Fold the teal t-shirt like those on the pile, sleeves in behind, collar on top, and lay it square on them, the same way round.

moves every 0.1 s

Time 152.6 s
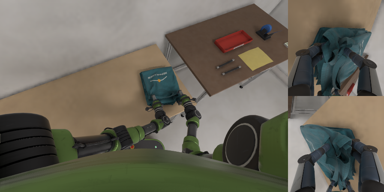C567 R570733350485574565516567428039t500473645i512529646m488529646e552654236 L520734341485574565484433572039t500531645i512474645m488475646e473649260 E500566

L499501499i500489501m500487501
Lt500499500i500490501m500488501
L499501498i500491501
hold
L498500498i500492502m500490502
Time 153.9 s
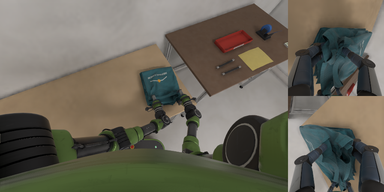C567 R570733350486576564517565426045t500468645i512531646m488531646e552654235 L520733340485576564483435574034t500525644i512474646m488474646e471650259 E500566

R500498498498500500500 L500498497498500500500t500501501m500500501
R500498497498500499500 L500498497
R500498497 L500498496498500499500
R501498496498500499500 L499497495498500499500
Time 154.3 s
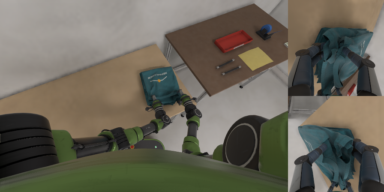C567 R570732349486577562517564425045t500468645i512531646m488531646e552654234 L520733339486577562483436575035t500526645i512474646m488474647e470650258 E500566

R501498495 L499497494498500499500
R502498492497500499500 L499497491498500499500
R502498489 L501497490498500499500
R503497488497500499500 L501496487497500499500
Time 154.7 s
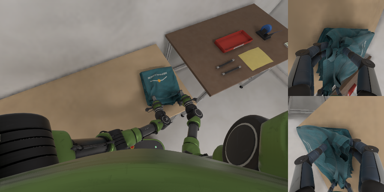C567 R571732347487579560518561423045t500468645i512531646m488531646e551654233 L520732337487579560482438577035t500526645i512474646m488474647e467651256 E500566

R504496487497500499500 L501496486496500499500t500503500i500498501m500498500
R504495487496500499500 L501496486496500499500t500506500i500495501m500496500
R504495487496500499500 L501495487496500499500t500505500m500496500
R503494488495500499500 L500494487496500499500i500497500
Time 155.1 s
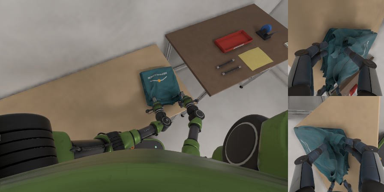C567 R573731343487582556518558421045t500468645i512531646m488531646e549653230 L521731332487582556482442580043t500531646i512471647m488471647e464652254 E500566

R504492488495500499500 L500491486495500499500
R504489488494500499500 L500489486494500499500
R504487488493500498500 L499487487493500499500
R503485490493500498500 L499486489493500498500
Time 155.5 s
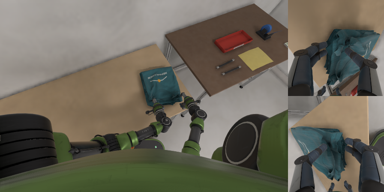C567 R574728339488585551519552417045t500468645i512531646m488531646e547652227 L521727328488585551481448583045t500531645i512470647m488470647e460653252 E500566

R502484492493500498500 L499485491493500498500
R501484495493500498500 L499485495493500498500
R500483498493500498500 L500484498493500498500
R500482500493500498500 L499483499493500498500
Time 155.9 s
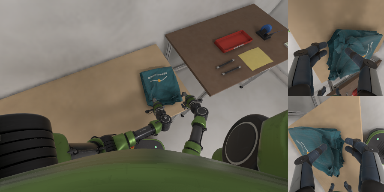C567 R575722337490590543520544413045t500468645i512531646m488531646e546652225 L521722326490590543480456588045t500531645i512470647m488470647e456654250 E500566

R499482501493500498500 L499482500493500499500
R499482502493500499500 L499482500493500499500
R499483502494500499500 L500483500494500499500
R499484502495500499500 L499485500495500498500
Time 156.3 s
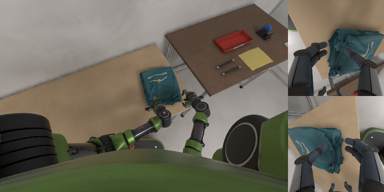C567 R575716337492593535521536409045t500468645i512531646m488531646e547652225 L521716326492593535479464591045t500531645i512470647m488470647e455654250 E500566

R499487501496500499500 L499486499496500499500
R499489501496500499500 L499489499497500499500
R499492501497500499500 L500492499497500499500
R499494500 L499495499
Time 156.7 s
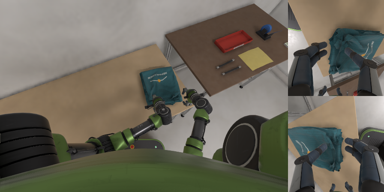C567 R575713338493595531521532407045t500468645i512531646m488531646e548652226 L521713326493595531479468593045t500531645i512470647m488470647e454654250 E500566

hold
hold
hold
R497499501499500500500 L500500502499500500500t500503500i500497500m500497500
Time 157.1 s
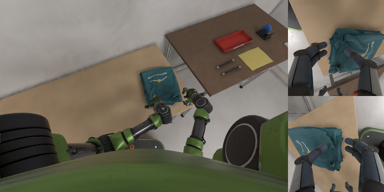C567 R575712338493595530521531407045t500468645i512531646m488531646e548652226 L521712326493595530479469593045t500532645i512469647m488470647e454654250 E500566

R495499503498500499500 L500500505498500500500t500508500i500492500m500492500
R493500506497500499500 L500500509497500499500t500507500i500493500
R491501508496500499500 L500500512495500499500
R488502510495500499500 L501501515493500498500
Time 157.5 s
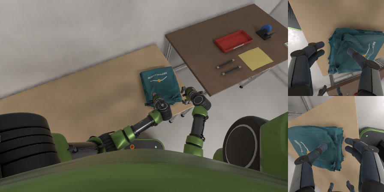C567 R573712340494596526521527406045t500468645i512531646m488531646e550653228 L521712329494597525479474594059t500539645i512463647m488463647e456654251 E500566

R486503511494500498500 L501502517492500498500
R485504512493500498500 L501504518492500498500
R485505513493500498500 L501505519491500498500
R485507512493500499500 L501507519491500498500
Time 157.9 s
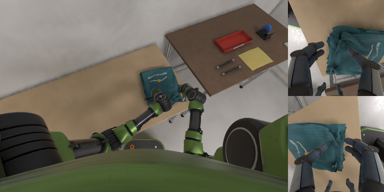C567 R568714345496598518522519404045t500468645i512531646m488531646e553654233 L522714335496599515478485596059t500539645i512462647m488462647e460653256 E500566

R486508512493500499500 L501509519491500497500
R486511512493500499500 L501511518491500497500
R487513511494500498500 L500513517491500497500
R489515509495500498500 L501515514492500498500
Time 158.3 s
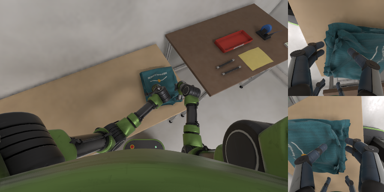C567 R563719348498599510522510403045t500468645i512531646m488531646e555654240 L523719341499600503478496597059t500539645i512462647m488462647e464651262 E500566

R491515506496500499500 L500516511493500498500
R494516504496500499500 L500517507494500499500
R496516502 L500516504495500499500
R497516501498500499500 L500517502496500499500
